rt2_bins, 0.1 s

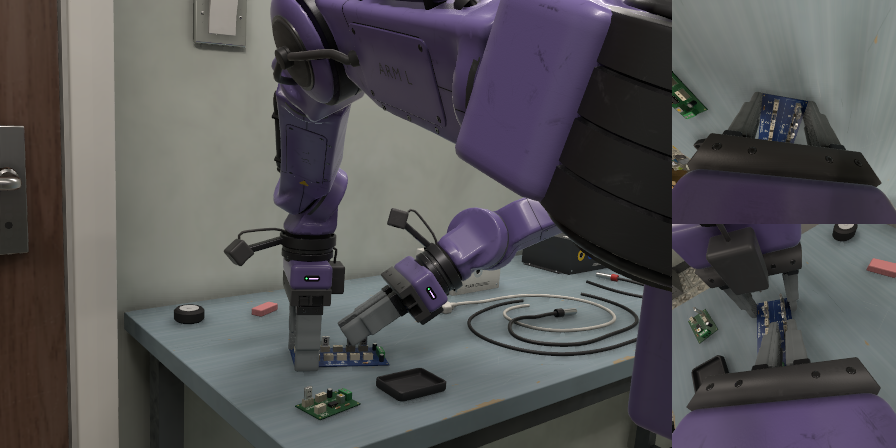R 597 -1 833, 34 74 -58, 90 -43 -1, 12. L 610 66 812, 0 0 -100, 90 -43 0, 59. Camera -65 513 1125, 80 -58 -18, -58 -81 5

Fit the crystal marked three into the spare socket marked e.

0 128 129 131 128 128 128 223 128 128 128 128 128 128 122
